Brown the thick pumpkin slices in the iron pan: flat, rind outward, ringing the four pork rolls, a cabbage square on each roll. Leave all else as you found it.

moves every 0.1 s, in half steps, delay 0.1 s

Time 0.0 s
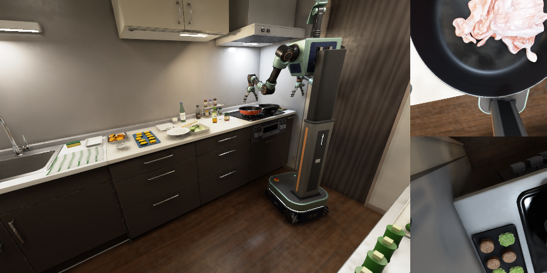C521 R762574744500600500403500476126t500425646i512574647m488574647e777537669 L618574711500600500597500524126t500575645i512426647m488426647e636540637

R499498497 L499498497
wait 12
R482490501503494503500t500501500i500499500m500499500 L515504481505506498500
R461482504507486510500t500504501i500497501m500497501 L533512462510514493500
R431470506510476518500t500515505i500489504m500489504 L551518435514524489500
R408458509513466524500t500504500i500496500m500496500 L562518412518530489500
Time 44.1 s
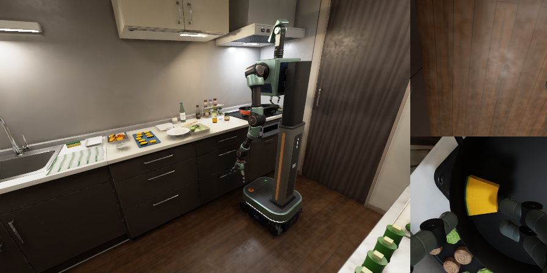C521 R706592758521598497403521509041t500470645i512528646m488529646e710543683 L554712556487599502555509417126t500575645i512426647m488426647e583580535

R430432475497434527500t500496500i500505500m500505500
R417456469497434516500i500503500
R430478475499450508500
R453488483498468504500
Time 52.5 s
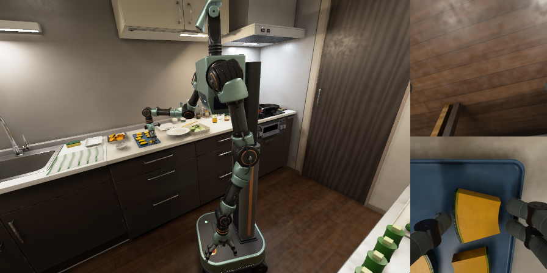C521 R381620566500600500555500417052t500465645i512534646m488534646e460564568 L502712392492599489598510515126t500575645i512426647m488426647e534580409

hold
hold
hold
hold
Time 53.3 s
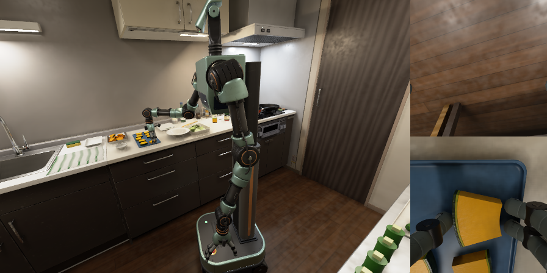C521 R381621566500600500554500416047t500468645i512531646m488531646e460565568 L502712392492599489598510515126t500575645i512426647m488426647e534580409

Rt500501500i500499500m500500501
Rt500504500i500498500m500498500
Rt500506499i500496499m500495499
hold
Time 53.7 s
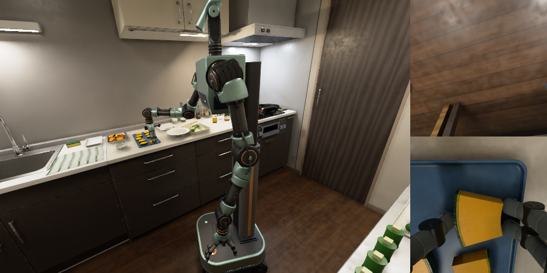C521 R381621566500600500554500416044t500469646i512530647m488531647e460565568 L502712392492599489598510515126t500575645i512426647m488426647e534580409

Rt500506499i500494499m500494499
R503496499
R503490499
R502480501t500507498
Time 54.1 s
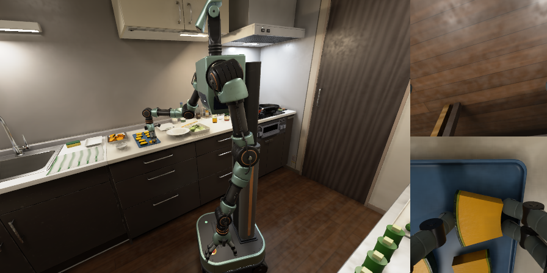C521 R381620566500600500554500416043t500470646i512529647m488529647e460565568 L502712392492599489598510515126t500575645i512426647m488426647e534580409

R502466501
R499446502499504502500
R495420511498512505500
R496396524495522506500
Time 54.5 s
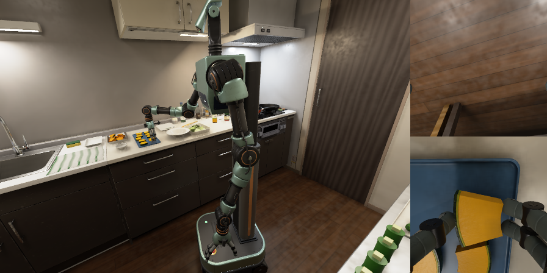C521 R381614566500600500553500415042t500470645i512529647m488529647e460563571 L502712392492599489598510515126t500575645i512426647m488426647e534580409

R504386539495532502500
R512386560498542499500
R521404584500552496500
R526426602501560494500
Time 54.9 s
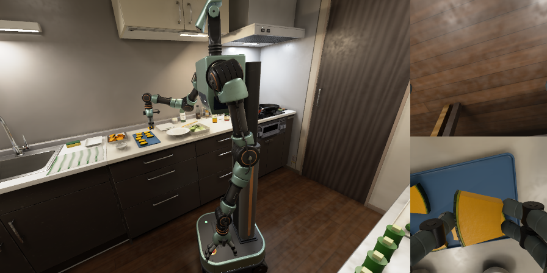C521 R381590575497600498532499405042t500470645i512529647m488529647e460551584 L503712392492599489598510515126t500575645i512426647m488426647e534580409

R526448613501568494500
R523466605502566495500
R517480578502550496500
R510488546502532496500
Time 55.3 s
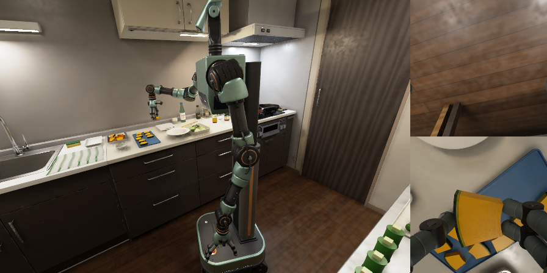C521 R386578598501600499485499401042t500470645i512529647m488529647e463535597 L503712392492599489598510515126t500575645i512426647m488426647e534580409

R505494518503514499500
hold
hold
hold
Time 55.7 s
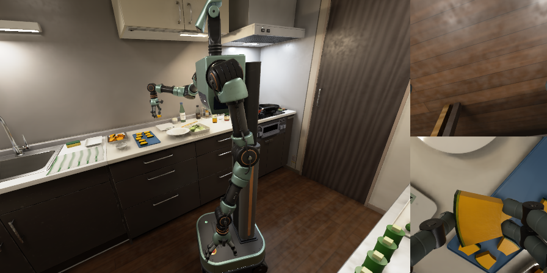C521 R387577605502600500470500405042t500470645i512529647m488529647e464532599 L502712392492599489598509515126t500575645i512426647m488426647e534580409

hold
B499499499
B497495495
B494490488
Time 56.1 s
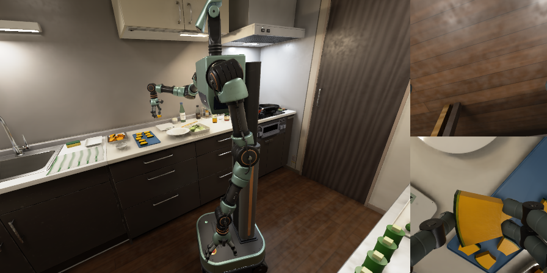C521 R387577605502600500470501405042t500470645i512529647m488529647e464532599 L502712392492599489598509515126t500575645i512426647m488426647e534580409

B490484481
B486477474
B482471468
B479466461
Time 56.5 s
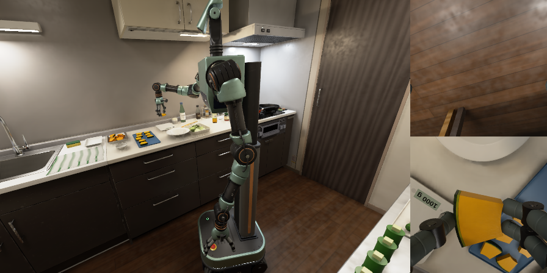C521 R397577619502600500465501406042t500470645i512529647m488529647e474532610 L501713400492599490599509509126t500575645i512426647m488426647e533580416

B476462455
B472457449
B469453445
B468451442
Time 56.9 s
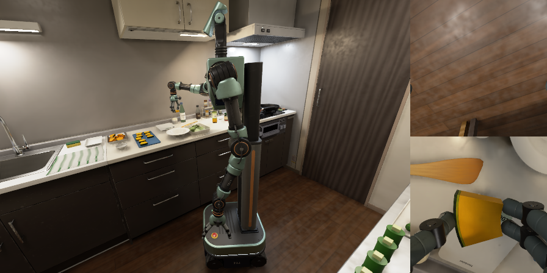C521 R425577653502600500453501412042t500470645i512529647m488529647e501532633 L498713422490599491599509496126t500575645i512426647m488426647e533580433

B465447437
B464446435
B462443432
B461443432
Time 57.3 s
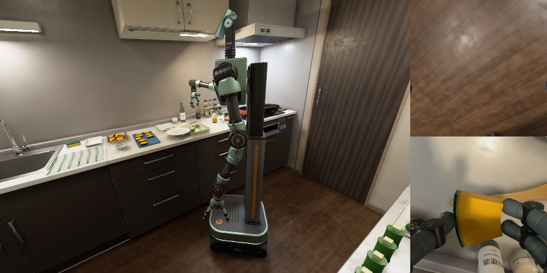C521 R473577694502600500437501422042t500470645i512529647m488529647e543532660 L500712453489599493597509477126t500575645i512426647m488426647e536580457

B460442431
B461442431
B460440429
B461443431
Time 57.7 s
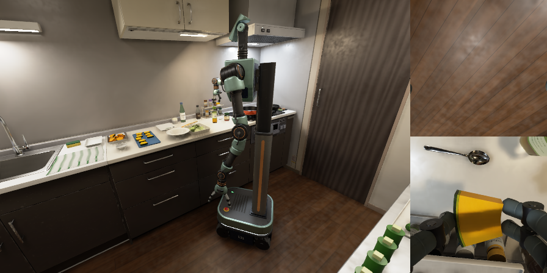C521 R534577727501600499422501438042t500470645i512529647m488529647e595532679 L510712486487599495590509457126t500575645i512426647m488426647e545580483

B462444433
B465447437
B467450440
B468452442
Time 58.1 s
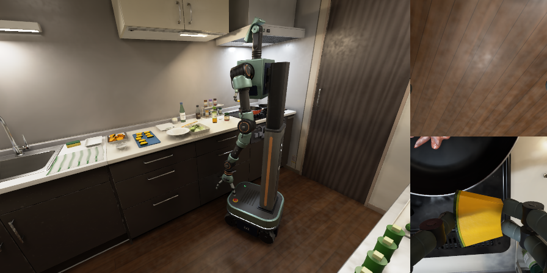C521 R598577747501600499411500455042t500470645i512529647m488529647e647532687 L525712515486599498579509439126t500575645i512426647m488426647e559580505

B472457449
B475461454
B478465460
B481469464
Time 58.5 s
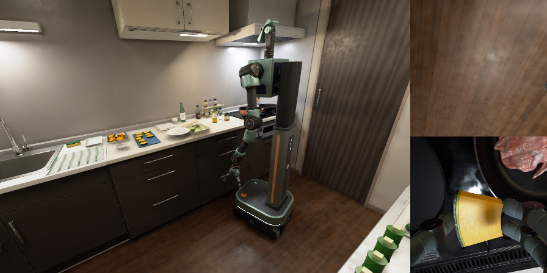C521 R650577752501600499405500470042t500470645i512529647m488529647e689532685 L541712535486599500568510427126t500575645i512426647m488426647e573580520

B485476472
R497496497 B489482478
B493488485
B496493492
